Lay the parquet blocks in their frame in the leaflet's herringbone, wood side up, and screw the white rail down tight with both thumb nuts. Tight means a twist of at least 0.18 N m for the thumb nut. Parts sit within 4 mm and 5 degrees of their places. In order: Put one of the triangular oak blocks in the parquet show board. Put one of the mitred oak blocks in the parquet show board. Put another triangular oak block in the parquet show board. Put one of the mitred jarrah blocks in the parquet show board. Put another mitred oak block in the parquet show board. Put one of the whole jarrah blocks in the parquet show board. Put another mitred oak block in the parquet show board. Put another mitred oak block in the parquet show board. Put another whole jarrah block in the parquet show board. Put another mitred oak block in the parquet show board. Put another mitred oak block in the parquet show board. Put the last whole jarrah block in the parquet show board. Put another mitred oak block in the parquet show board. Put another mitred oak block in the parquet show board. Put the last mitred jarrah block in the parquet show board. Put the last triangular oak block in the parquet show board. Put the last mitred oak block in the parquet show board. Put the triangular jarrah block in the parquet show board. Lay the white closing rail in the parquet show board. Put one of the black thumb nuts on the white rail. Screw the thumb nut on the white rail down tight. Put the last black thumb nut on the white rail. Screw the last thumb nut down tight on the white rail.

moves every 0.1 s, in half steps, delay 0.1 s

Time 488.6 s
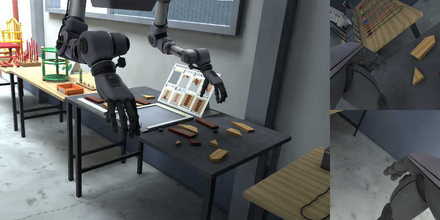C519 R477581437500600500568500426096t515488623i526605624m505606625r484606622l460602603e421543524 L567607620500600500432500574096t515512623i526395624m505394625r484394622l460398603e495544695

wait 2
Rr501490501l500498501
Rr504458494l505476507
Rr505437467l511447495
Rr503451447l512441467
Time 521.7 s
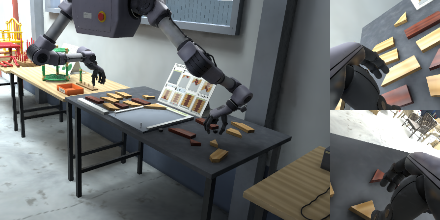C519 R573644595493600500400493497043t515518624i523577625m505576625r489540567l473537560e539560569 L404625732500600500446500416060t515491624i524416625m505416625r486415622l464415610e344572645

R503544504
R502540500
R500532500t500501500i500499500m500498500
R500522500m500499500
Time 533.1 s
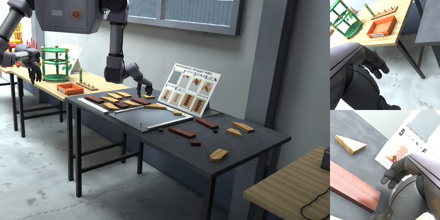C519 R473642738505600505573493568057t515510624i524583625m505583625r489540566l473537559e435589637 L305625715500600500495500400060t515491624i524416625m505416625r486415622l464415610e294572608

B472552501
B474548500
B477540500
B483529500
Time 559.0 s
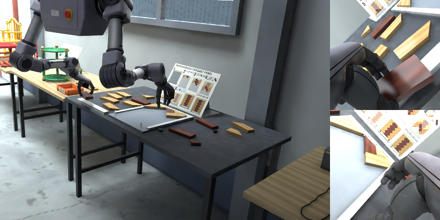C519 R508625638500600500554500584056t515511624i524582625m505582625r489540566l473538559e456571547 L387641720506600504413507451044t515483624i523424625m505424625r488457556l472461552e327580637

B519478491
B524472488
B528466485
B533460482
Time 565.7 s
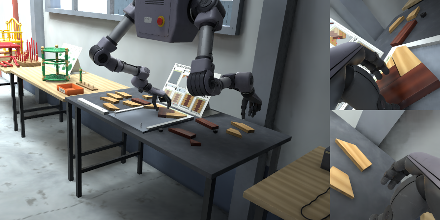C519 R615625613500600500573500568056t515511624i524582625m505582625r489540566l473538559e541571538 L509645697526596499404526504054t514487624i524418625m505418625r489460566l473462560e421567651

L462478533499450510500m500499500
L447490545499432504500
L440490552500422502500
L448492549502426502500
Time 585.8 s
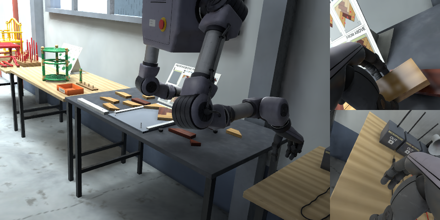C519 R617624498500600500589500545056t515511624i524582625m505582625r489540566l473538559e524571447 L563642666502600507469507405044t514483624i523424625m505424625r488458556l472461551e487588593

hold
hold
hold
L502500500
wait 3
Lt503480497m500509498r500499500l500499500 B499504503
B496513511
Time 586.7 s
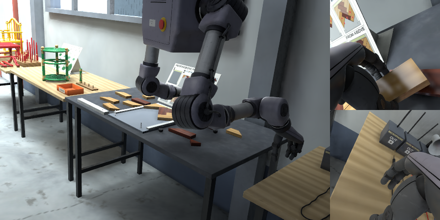C519 R617624498500600500589500545056t515511624i524582625m505582625r489540566l473538559e524571448 L563642666502600507469507405044t514483624i523424625m505424625r488458556l472461551e487588593

B491526522
B486540533
B482549541
B479555546
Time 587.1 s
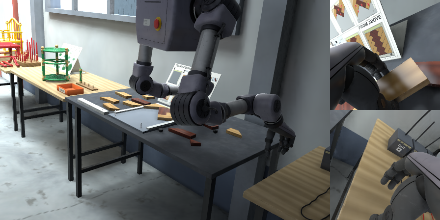C519 R610624515500600500586500552056t515511624i524582625m505582625r489540566l473538559e521571460 L544642678501600507476507403044t515483625i523424625m505424625r488457556l472460551e470588601

B479556547
B480554546
B481550542
B485540534
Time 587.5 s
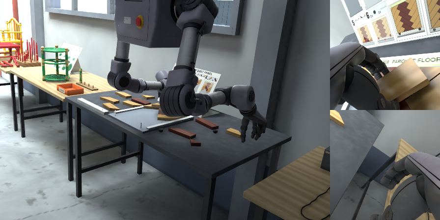C519 R592625546500600500578500563056t515511624i524582625m505582625r489540566l473538559e512572478 L504642698500600507490507401044t515483625i523424625m505424625r488457556l472460551e443588611

B490528524
B495514513
hold
hold
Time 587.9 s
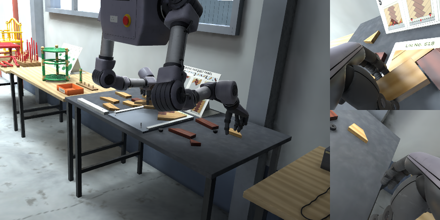C519 R583625559500600500573500568056t515511624i524582625m505582625r489540566l473538559e509572484 L486642705500600507496507400044t515483625i523424625m505424625r488457556l472460551e434588614

hold
hold
hold
hold
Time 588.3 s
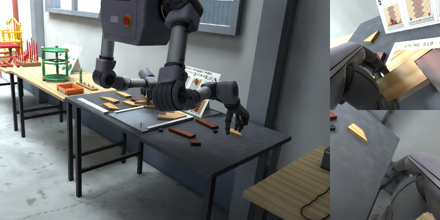C519 R584624558500600500574500568056t515511624i524582625m505582625r489540566l473538559e510571483 L487642704500600507496507400044t515483625i523424625m505424625r488457556l472460551e434588613

L500504500t501480496m500508498
L498522500
L498542498500500498500
L500544498
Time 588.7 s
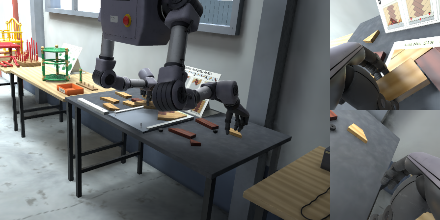C519 R584624558500600500574500568056t515511624i524582625m505582625r489540566l473538559e509571484 L487645704500600507496507400044t515483625i523424625m505424625r488457556l472460551e434588614

L502536500t501485497i500507499m500506499
L502526502t500495500i500502500m500502500
L502516500t500501500i500499500m500499500
L500508500
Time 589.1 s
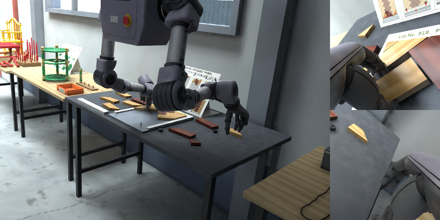C519 R584624558500600500574500568056t515511624i524582625m505582625r489540566l473538559e509571484 L487652704500600507496507400046t514484625i523423625m505423626r488457556l472460551e435589614

L500502500502500500500i500499500
L500496498516500500500t500501500i500499500m500499500
L501492494530500500500t500503500i500497500m500497500
L501492490532500498500t501505500i500496500m500495500r500501503l500501502
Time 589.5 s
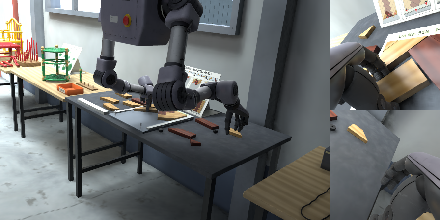C519 R584624558500600500574500568056t515511624i524582625m505582625r489540566l473538559e509571484 L487652705500599515496515401049t514486625i523422625m505421626r488457556l472460551e435588611

L501494496528500498500t501503500m500497500r500501505l501502505
L501498510518502498500r500501505l501502506
L503500522t500499500r500501505l500501505
L502498528r500501505l500500503
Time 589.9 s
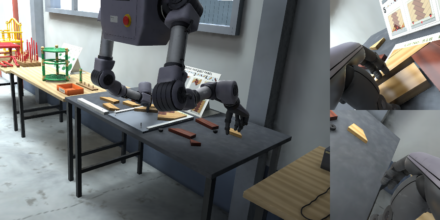C519 R584624558500600500574500568056t515511624i524582625m505582625r489540566l473538559e509571484 L487651706502595531495531405057t515489625i524418625m505418626r488458561l473462556e433588611

L503498526r500501504l500500502
L502500518
L501502510
L501500506
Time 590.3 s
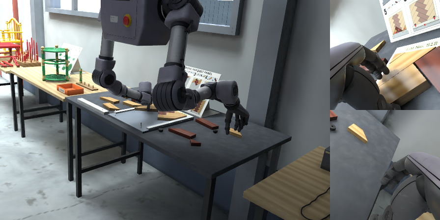C519 R584624558500600500574500568056t515511624i524582625m505582625r489540566l473538559e509571484 L488651710502595531495531405056t515489625i524418625m505418626r489460566l473462559e434588614

hold
hold
hold
L500490498t500497500
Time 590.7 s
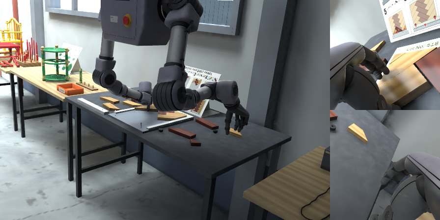C519 R584624558500600500574500568056t515511624i524582625m505582625r489540566l473538559e509571484 L488651711502595531495531405057t515490625i524418625m505418626r489460566l473462559e434588615

L499480496498498500500
L499460496488498502500
L498446502480502503500t500498499i500499500m500499500
L491456527482514502500t500501500
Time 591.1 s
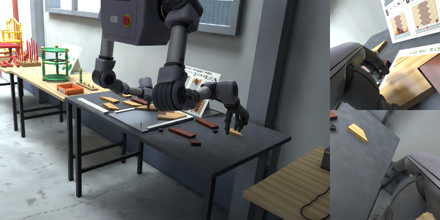C519 R584624558500600500574500568056t515511624i524582625m505582625r489540566l473538559e509571484 L488643710501597524495524403055t515487624i524418625m505418626r489460566l473462559e434588614

L479476557488528502500
L467484589490542501500
L462488610490550503500
L459494618490554503500
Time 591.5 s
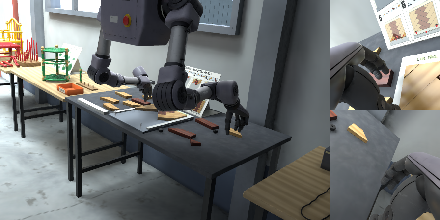C519 R584624558500600500574500568056t515511624i524582625m505582625r489540566l473538559e510571483 L482640727505599514468515407057t515489625i524417625m505417626r489460566l473462559e422585633

L461500618490554503500
L463506606493548505500
L470510593495542505500
L478510565494532503500
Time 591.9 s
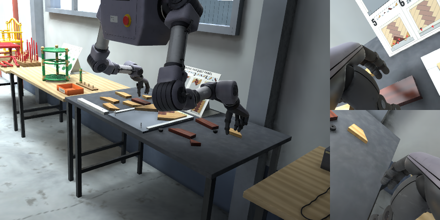C519 R584624558500600500574500568056t515511624i524582625m505582625r489540566l473538559e509571484 L474641749505600507436508423057t515489625i524417625m505417626r489460566l473462559e420575658

L485506542496520501500
L492506519498510500500
hold
hold
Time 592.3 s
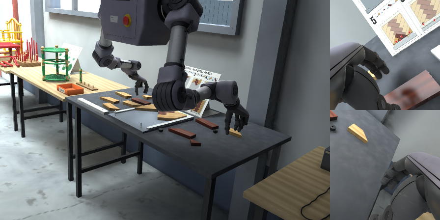C519 R584624558500600500574500568056t515511624i524582625m505582625r489540566l473538559e509571484 L472642755505600504429507430057t515489625i524417625m505417626r489460566l473462559e423571665

hold
hold
L500500500
hold
L502500498
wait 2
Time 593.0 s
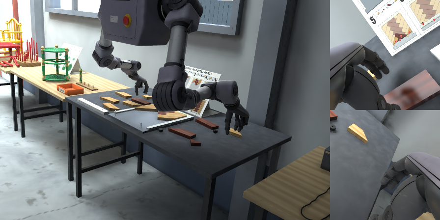C519 R584624558500600500574500568056t515511624i524582625m505582625r489540566l473538559e509571484 L473642755505600505429507430057t515489625i524417625m505417626r489460566l473462559e423572664

hold
L498524500
L498546500502500502500
L502548498
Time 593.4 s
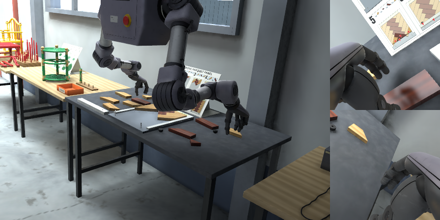C519 R584625558500600500574500568056t515511624i524582625m505582625r489540566l473538559e509571484 L472645755505600504429507430057t515489625i524417625m505417626r489460566l473462559e426572665

L500540500
L498532502
L500528502t500499500i500502500m500502500
L500520500t500498500i500501500
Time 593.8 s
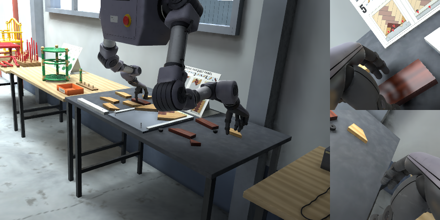C519 R584624558500600500574500568056t515511624i524582625m505582625r489540566l473538559e509571484 L472653755505600505429507430057t515489625i524417625m505417626r489460566l473462559e432573666

L500512498t500492499i500504500m500504499r500500499l500500499
L500506500t500498500i500503500m500503500r500500501l500500501
Lt500497500i500505500m500505500r500500501l500500501
Lt500496500i500505500m500505500
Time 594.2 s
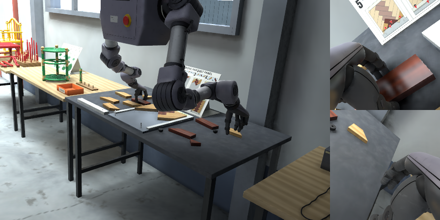C519 R584624558500600500574500568056t515511624i524582625m505582625r489540566l473538559e509571484 L472656755505600505429507430049t515485624i523421625m505421625r489460566l473462559e434572667

Lt500496500i500505500m500505500
Lt501494499i500502499m500502499r500500499l500500499
Lt501487498i500505499m500505498r500500497l500500497
Lt502480497i499508499m500508498
L500498500t501482497r500500497l500500497
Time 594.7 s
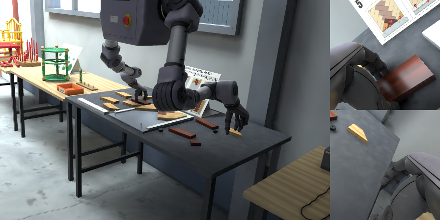C519 R584624558500600500574500568056t515511624i524582625m505582625r489540566l473538559e509571484 L472656755504600505429507430045t515483624i523423625m505423625r489460564l473462558e434572667

L500490500t501481497i499510499m500510498r500500497
L500478500r500500497l500500498
L498460500r500500497l500500498
L501448496500502500500
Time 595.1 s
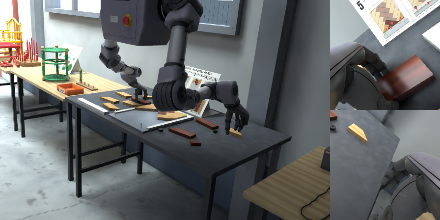C519 R584624558500600500574500568056t515511624i524582625m505582625r489540566l473538559e509571484 L472653755504600505429507430044t514483624i523424626m505424625r489460561l473462555e430573665

L507456473500510500500t502481496r500499497l500499498
L515472444500520498500
L521478415498528498500
L527478396498536500500r500499498l500499498
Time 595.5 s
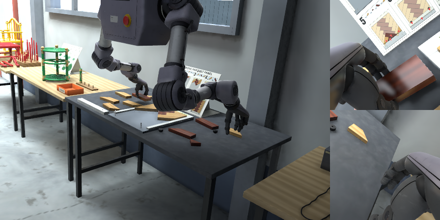C519 R584624558500600500574500568056t515511624i524582625m505582625r489540566l473538559e509571484 L475644746505600505423507437044t514483624i523424626m505424625r488459557l473461553e418574659

L529478385500540500500
L531484385498540498500
L531488383498540498500
L531494383498540498500
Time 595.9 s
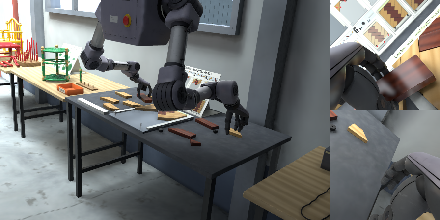C519 R584624558500600500574500568056t515511624i524582625m505582625r489540566l473538559e509571484 L481640722506600504408507461044t514483624i523424626m505424625r488458556l472460551e407574648

L531500379498540500500
L529504385498538500500
L529506395498536498500
L524508408498532498500
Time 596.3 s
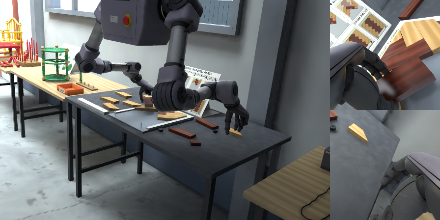C519 R584624558500600500574500568056t515511624i524582625m505582625r489540566l473538559e509572484 L487640697506600502401506489044t514483624i523424626m505424625r488458556l472460551e405577637

L519508433498524498500
L513508458498516500500
L506504481
L503500494
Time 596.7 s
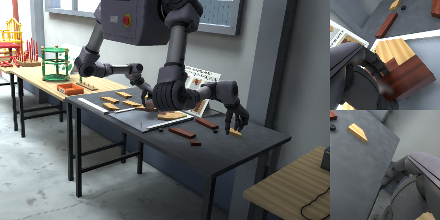C519 R584624558500600500574500568056t515511624i524582625m505582625r489540566l473538559e509572484 L490642684506600500400506504044t515483624i523424626m505424625r488458556l472460551e408580631

hold
hold
L500522500
L500544500500500498500
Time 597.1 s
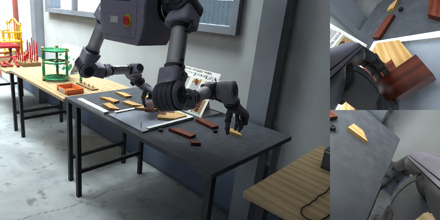C519 R584624558500600500574500568056t515511624i524582625m505582625r489540566l473538559e509571484 L490644684506600500400506504044t515483624i523424626m505424625r488458556l472460551e409580630

L502546500
L500536502t502486498i499507499m500507498r500499500l500499500
L501526504t501495500i500503500m500503500r500499500
L500516502t500501500i500499500m500499500r500501500l500501500
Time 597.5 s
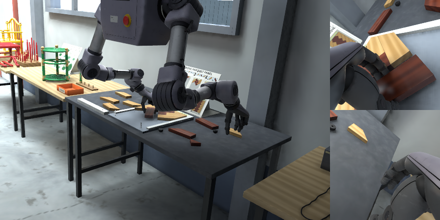C519 R584624558500600500574500568056t515511624i524582625m505582625r489540566l473538559e509571484 L491652684507600500400507504045t515484625i523424626m505423625r488457556l472460551e413582629

L500508502r500501500l500501500
L498502500500500498500i500499500m500499500
L496496501498500484500t500501500i500499500m500499500
L494492501498500472500t500502500i500497500m500497500
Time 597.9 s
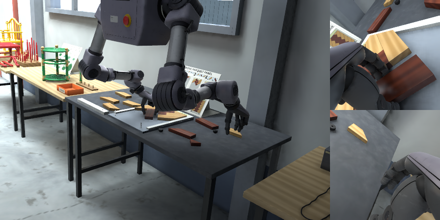C519 R584624558500600500574500568056t515511624i524582625m505582625r489540566l473538559e509571484 L491653684512599499401512504049t515485624i523422626m505422626r488458556l472461551e411581630

L492492501500500468500t500504500i500496500m500495500r500501503l500501502
L498492500500500470500t500503500m500497500r500501505l500501504
L508496501500500482500r500502506l500501506
L523496503r500501506l500501505
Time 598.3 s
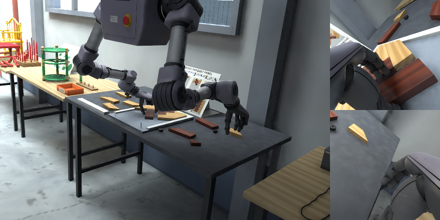C519 R584625558500600500574500568056t515511624i524582625m505582625r489540566l473538559e509571484 L491651685531595499405531504056t515489624i524418626m505418626r489459561l473462555e405578634

L528498500r500500505l500501504
L524500501t500499500r500500503
L516502502r500500502
L512500500
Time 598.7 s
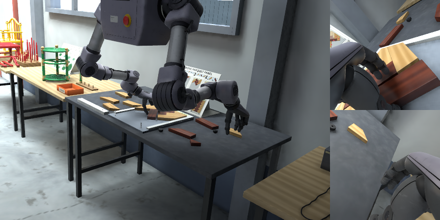C519 R584624558500600500574500568056t515511624i524582625m505582625r489540566l473538559e509571484 L496651685531595499405531504056t515489624i524418626m505418626r489460566l473463559e409580633

Lt501499500
L502500500
hold
Lt500498500
L500498500
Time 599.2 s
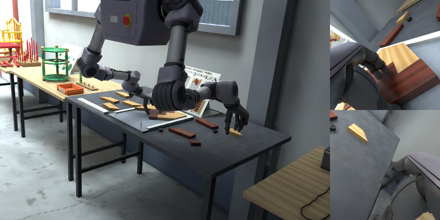C519 R584624558500600500574500568056t515511624i524582625m505582625r489540566l473538559e509571484 L497651685531595499405531504056t515489625i524418626m505418626r489460566l473463559e410580633

L498490500
L496480501498500502500
L494462501500500512500
L492448503501500520500t500501500i500499500m500499500
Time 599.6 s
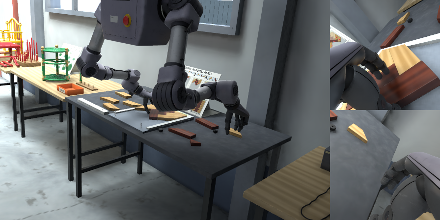C519 R584624558500600500574500568056t515511624i524582625m505582625r489540566l473538559e509571484 L496648685529596498405529504055t515488625i524418626m505418626r489460566l473463559e408579633

L477456521500494516500
L455478542501486508500
L430488564501480504500t500501500
L417488575501476504500
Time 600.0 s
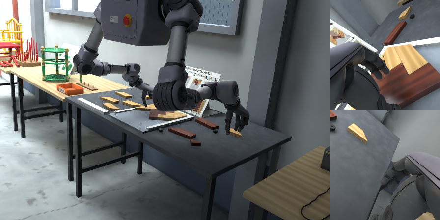C519 R584624558500600500574500568056t515511624i524582625m505582625r489540566l473538559e510571483 L489640691520598501402520498057t515489625i524417626m505417626r489460566l473463559e399573639

L410488582501474504500
L410488582499474504500
L410490580499472504500
L410492580501470504500
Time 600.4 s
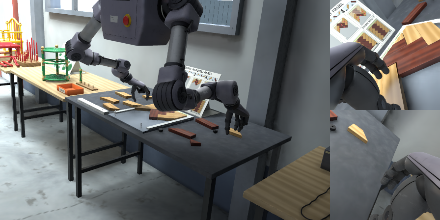C519 R584624558500600500574500568056t515511624i524582625m505582625r489540566l473538559e510571483 L470638709517599503404517479057t515489625i524417626m505417626r489460566l473463559e387557652

L408496583499470504500
L410500582499470504500
L410502582499468506500
L407506579499466506500
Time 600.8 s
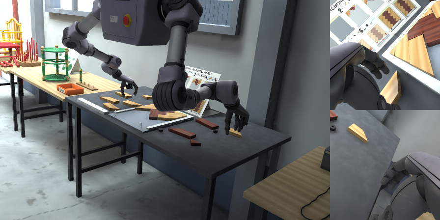C519 R584624558500600500574500568056t515511624i524582625m505582625r489540566l473538559e510571483 L450637727513599505411514457057t515489625i524417626m505417626r489460566l473463559e383546661

L409510578499464506500
L411514578497464506500
L420516569497466504500
L429518560497470504500
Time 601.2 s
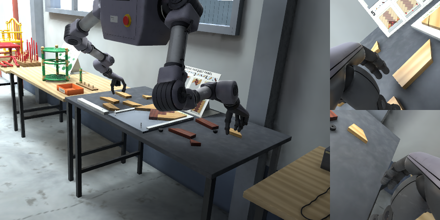C519 R584624558500600500574500568056t515511624i524582625m505582625r489540566l473538559e509571484 L431639744507600505425509435057t515489625i524417626m505417626r489460566l473463559e387546664

L449518543499476504500
L467514526499484504500
L485508510
hold
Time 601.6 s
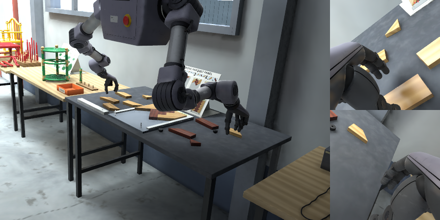C519 R584624558500600500574500568056t515511624i524582625m505582625r489540566l473538559e509571484 L421642752505600504435506424057t515489625i524417626m505417626r489460566l473463559e391550665

L500500500502500500500
hold
L500500500500500500500
hold
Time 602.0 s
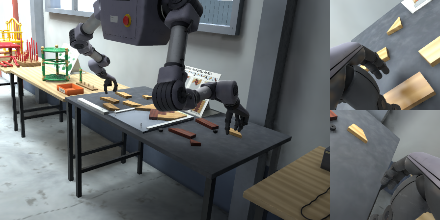C519 R584624558500600500574500568056t515511624i524582625m505582625r489540566l473538559e509571484 L421642752505600505435507424057t515489625i524417626m505417626r489460566l473463559e390550665

L500504502
L501520504
L501538504
L502544502
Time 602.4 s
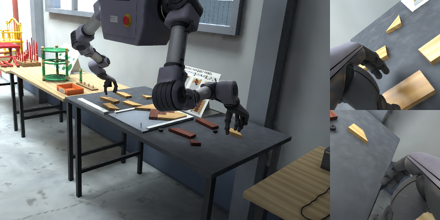C519 R584624558500600500574500568056t515511624i524582625m505582625r489540566l473538559e509572484 L421646752505600505435507424057t515489625i524417626m505417626r489460566l473463559e395554666

L502542500
L500538502
L500532502t500498500i500501500m500502500
L500522500m500501500
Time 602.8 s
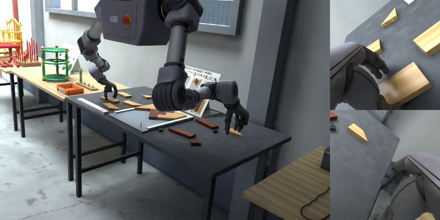C519 R584624558500600500574500568056t515511624i524582625m505582625r489540566l473538559e509572484 L421654753505600505435507424057t515489625i524417626m505417626r489460566l473463559e404559668

L500514498t500493499i500503499m500503499r500500499l500499499
Lt500498500i500502500m500503500r500501500l500500501
Lt500496500i500505500m500505500r500500501l500500501
Lt500501500i500505500m500505500r500500501
